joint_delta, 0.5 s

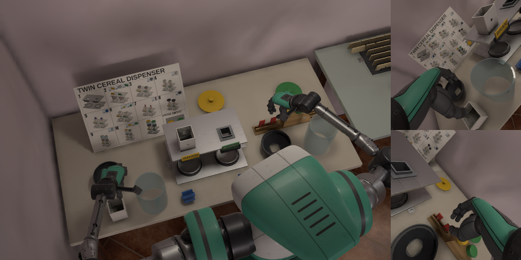R joints 40 56 -42 101 58 -55 12, 542 -238 914, 3 6 -100, 93 38 5, 15, tips 15 32 124, 24 61 125, 7 62 125, -10 40 66, -21 39 59. L joints 49 105 -66 119 91 -29 -2, 401 407 944, 2 0 -100, -95 30 -2, 74, tips 15 -3 124, 23 -91 125, 6 -91 125, -10 -41 66, -21 -39 60. Torso joints 300. Base. Camera -319 304 2464, 49 -12 -86, -27 -96 -2

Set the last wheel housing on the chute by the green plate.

R500500500500499500500500t500500500i500499500m500500500r500500500l500500500 L473513424496202551880501t500500500i500500500m500500500l500500500 B500500500
